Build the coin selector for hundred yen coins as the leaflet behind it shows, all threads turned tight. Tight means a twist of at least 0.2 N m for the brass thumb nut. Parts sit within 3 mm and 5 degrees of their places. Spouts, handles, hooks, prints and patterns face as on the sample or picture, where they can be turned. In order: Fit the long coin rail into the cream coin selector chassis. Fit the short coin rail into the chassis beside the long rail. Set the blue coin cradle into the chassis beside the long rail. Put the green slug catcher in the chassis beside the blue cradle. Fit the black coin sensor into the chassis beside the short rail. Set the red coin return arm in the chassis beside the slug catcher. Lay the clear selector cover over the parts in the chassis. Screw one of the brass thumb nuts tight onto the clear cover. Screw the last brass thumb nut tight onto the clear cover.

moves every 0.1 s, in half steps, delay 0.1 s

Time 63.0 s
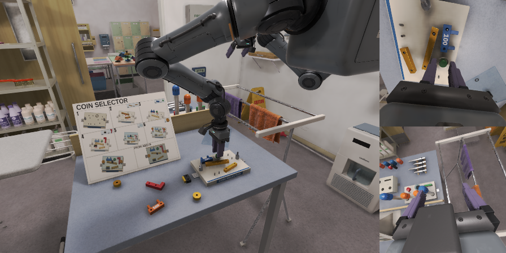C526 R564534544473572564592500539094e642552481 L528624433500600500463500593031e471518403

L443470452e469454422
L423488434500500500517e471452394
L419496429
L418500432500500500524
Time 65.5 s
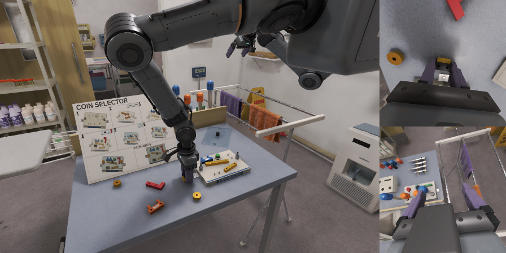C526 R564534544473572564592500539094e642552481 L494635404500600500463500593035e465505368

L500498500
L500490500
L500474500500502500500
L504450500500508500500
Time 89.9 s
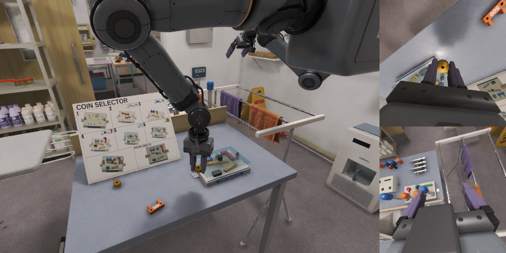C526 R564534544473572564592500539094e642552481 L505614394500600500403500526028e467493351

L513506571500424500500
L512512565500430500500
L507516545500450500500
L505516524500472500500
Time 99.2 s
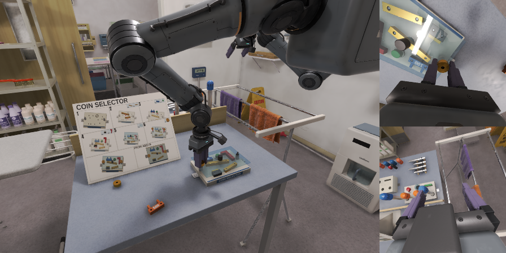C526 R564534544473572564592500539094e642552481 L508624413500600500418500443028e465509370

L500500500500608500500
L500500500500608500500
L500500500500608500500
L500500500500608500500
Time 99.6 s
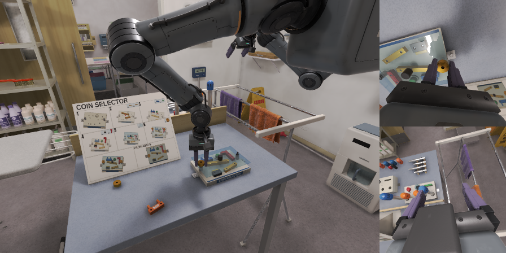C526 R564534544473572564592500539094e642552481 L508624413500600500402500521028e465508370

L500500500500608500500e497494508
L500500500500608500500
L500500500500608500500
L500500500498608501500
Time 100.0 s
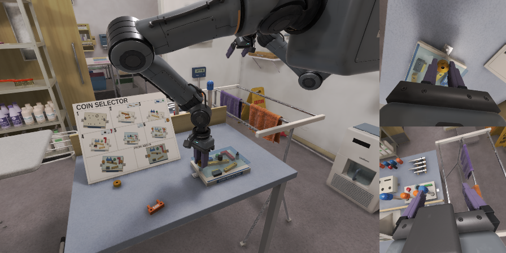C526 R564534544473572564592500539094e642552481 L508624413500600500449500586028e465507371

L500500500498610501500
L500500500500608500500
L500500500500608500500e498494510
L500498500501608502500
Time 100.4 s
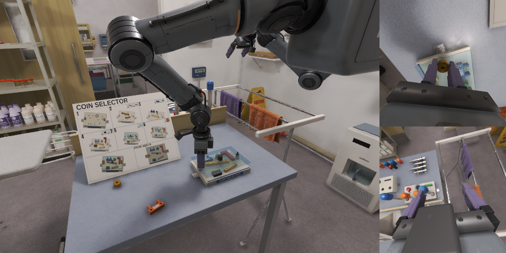C526 R564534544473572564592500539094e642552481 L508624413500600500528500596028e464506372

L500498500501610502500
L500498500501610502500
L500498500501608502500
L500498500501608502500
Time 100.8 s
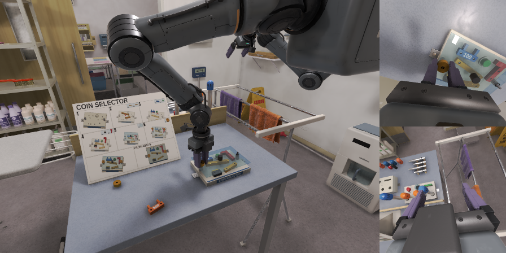C526 R564534544473572564592500539094e642552481 L508624413500600500590500544028e464506373

L500498500501608502500e499494512
L500498500501608502500
L500498500501608502500
L500498500501608502500
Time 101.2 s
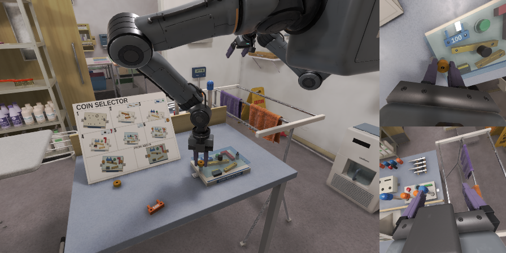C526 R564534544473572564592500539094e642552481 L508624413500600500593500464028e464505375

L501498502501608502500
L501498502501608502500
L500498500501608502500e497492508
L500498500502602499510
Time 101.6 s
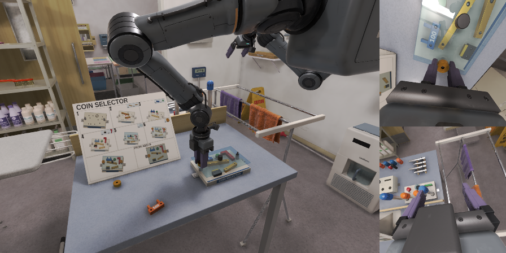C526 R564534544473572564592500539094e642552481 L508624413500600500538500407028e464504377

L500498500502564499509
hold
hold
L500498500501500502500
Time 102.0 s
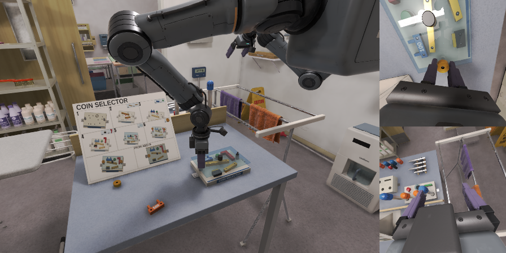C526 R564534544473572564592500539094e642552481 L508624413500600500500500400038e463504377

hold
L501500502500492500500
L500500500500454500500
L500500500500414500500
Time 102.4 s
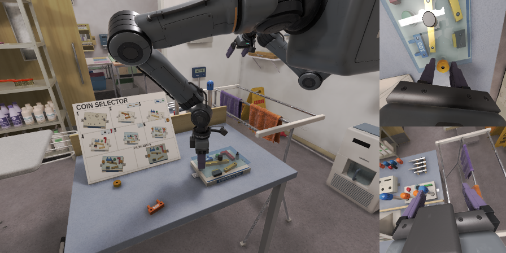C526 R564534544473572564592500539094e642552481 L508624413500600500507500400037e464504377

L499500498502396499500
L499500498502392499500e502500495
L500500500500392500500
L501500502500392500500
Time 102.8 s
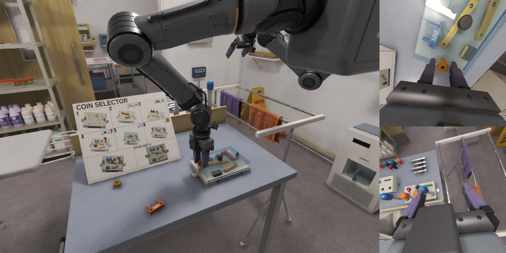C526 R564534544473572564592500539094e642552481 L508624413500600500575500434037e464505375

L502500499500392500500
L500500500500392500500
L501500502502392499500
L500500500502390499500
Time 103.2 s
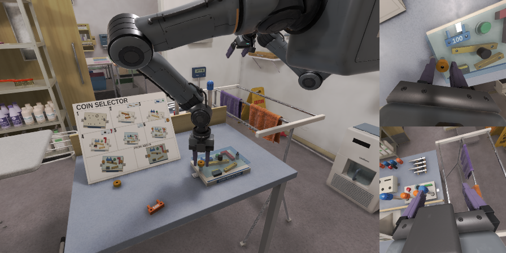C526 R564534544473572564592500539094e642552481 L508624413500600500600500500037e464506374

L499500498500392500500e500500500
L500500500500392500500
L501500502500392500500
L499500498500392500500
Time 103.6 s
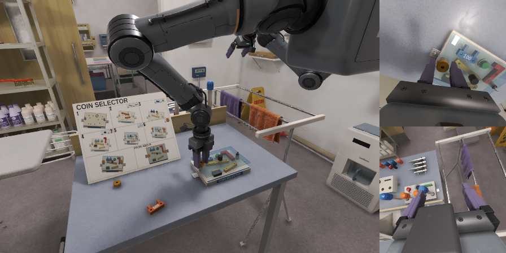C526 R564534544473572564592500539094e642552481 L508624413500600501568500573037e464506373

L498500501500392500500
L500500500500392500500
L500500500500392500500e499500498
L500500500500392500500
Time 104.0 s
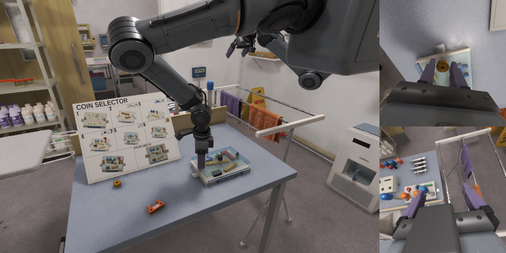C526 R564534544473572564592500539094e642552481 L508624413500600500483500598037e465507372

L500500500500392500500
L500500500500392500500
L500500500502390499500
L500500500502390499500e502500499
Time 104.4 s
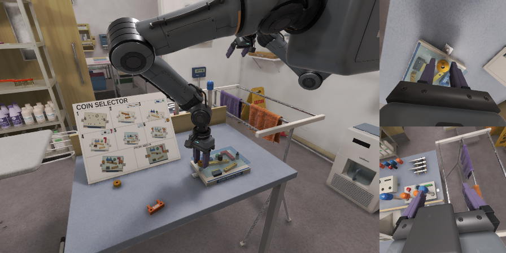C526 R564534544473572564592500539094e642552481 L508624413500600500416500554037e465508370

L500500500500392500500
L501500502500392500500
L502500499500392500500
L500500500500392500500
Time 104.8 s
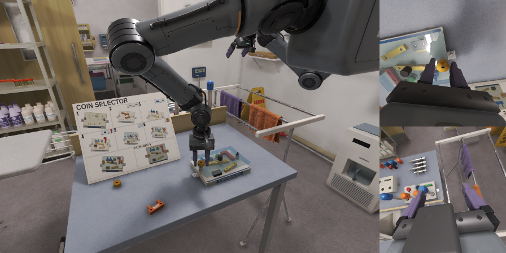C526 R564534544473572564592500539094e642552481 L508624413499600500401499485037e465508370

L500500500502392499500
L500500500502400499500e499498498
L500500500499436498500
hold
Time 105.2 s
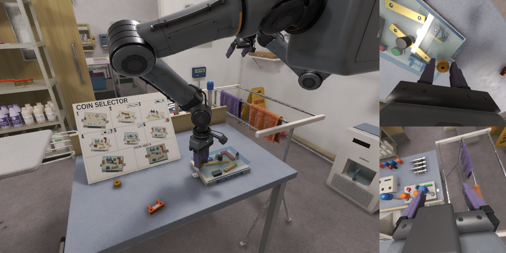C526 R564534544473572564592500539094e642552481 L508624413500600500446500416037e465509370

hold
L499500498500500500463
hold
L500500500
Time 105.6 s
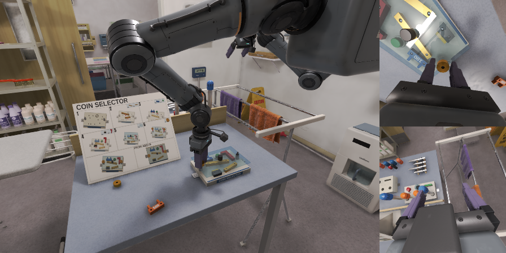C526 R564534544473572564592500539094e642552481 L508624413500600500450500413037e465509369

hold
hold
hold
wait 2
L500500500500546500500
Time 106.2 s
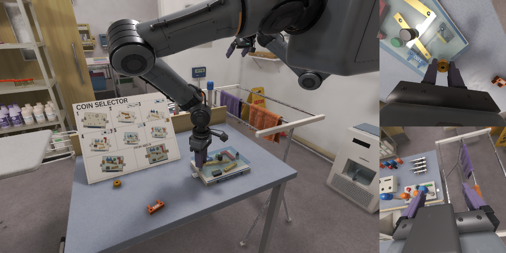C526 R564534544473572564592500539094e642552481 L508624413500600500450500413028e465509370

L500500500500592500500
L500500500500608500500
L500500500500608500500
L500500500500608500500
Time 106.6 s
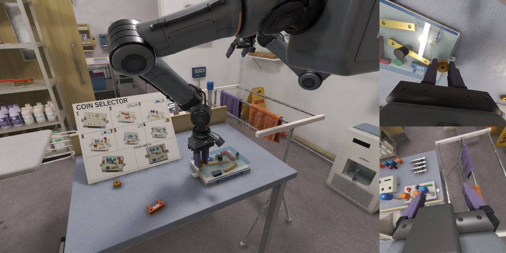C526 R564534544473572564592500539094e642552481 L508624413500600500408500461028e465509370

L500500500500608500500e497494508
L500500500500608500500
L500500500500608500500
L500500500500608500500
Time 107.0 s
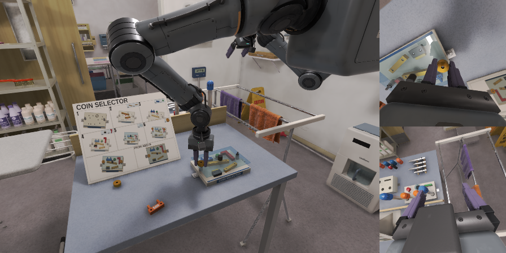C526 R564534544473572564592500539094e642552481 L508624413500600500409500541028e465508371

L500500500500608500500
L500500500500610500500e498494505
L500500500500608500500
L500500500500608500500
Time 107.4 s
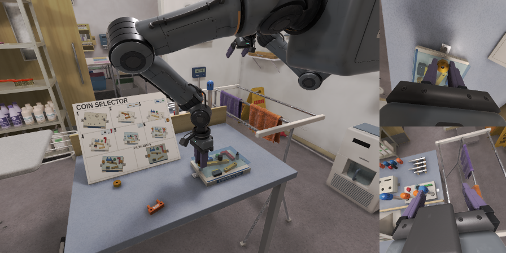C526 R564534544473572564592500539094e642552481 L508624413500600500458500591028e465507372

L500500500500608500500
L500500500500608500500
L500500500500608500500e498494510
L500500500500610500500
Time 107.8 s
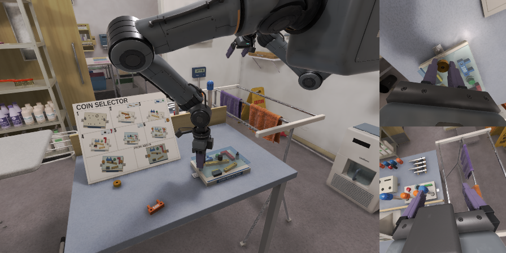C526 R564534544473572564592500539094e642552481 L508624413500600500547500588028e464506373

L500500500500610500500
L500500500500608500500
L500498500500608500500
L500498500500608500500e500496509
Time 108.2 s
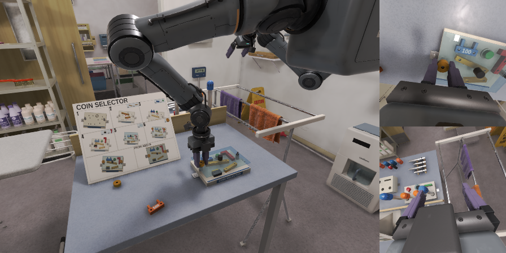C526 R564534544473572564592500539094e642552481 L508624413500600500594500535028e464506373

L500498500500608500500
L500498500500608500500
L500498500500608500500
L500498500500608500500e497492508
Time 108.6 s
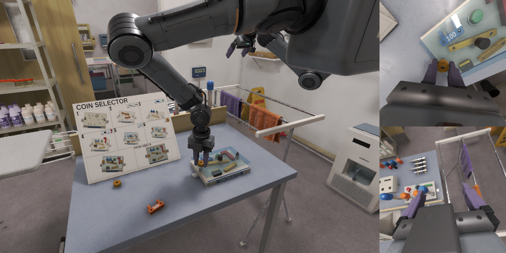C526 R564534544473572564592500539094e642552481 L508624413500600500584500446028e464505375

L500498500500608500500
L500498500500610500500
L500498500500602500510
L500498500500562500509
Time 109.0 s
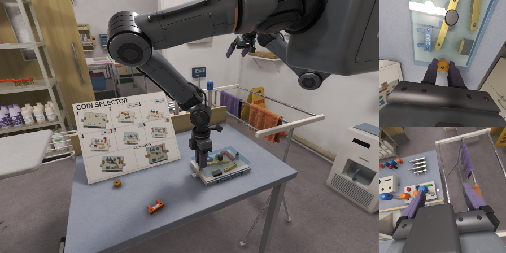C526 R564534544473572564592500539094e642552481 L508624413500600500528500404028e464504376

L500498500500524500500
hold
hold
hold
